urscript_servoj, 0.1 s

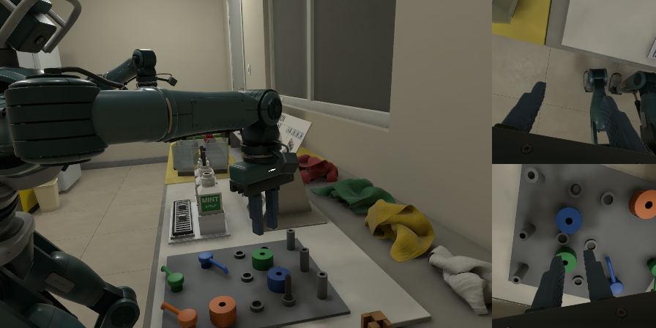R joints 102 68 -105 96 -87 86 -82, 459 -392 129, 0 -1 -100, -95 -33 0, 24. L joints 104 70 -79 123 -72 107 -134, 344 286 252, 1 0 -100, -18 -98 0, 65. Torso joints 318. Base. Camera 241 -903 392, 33 91 -26, 93 -36 -5
servoj([1.7803, 1.1852, -1.8249, 1.6736, -1.5107, 1.5043, -1.4256]) # right
rq_move(199) # right
servoj([1.8074, 1.2246, -1.3741, 2.1549, -1.2652, 1.8646, -2.3337]) # left
rq_move(104) # left
set_torso([0.318])
set_base([0.000, 0.000, 0.0000])

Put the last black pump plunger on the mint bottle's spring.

servoj([1.7281, 1.2210, -1.8321, 1.5581, -1.5339, 1.4651, -1.4648]) # right
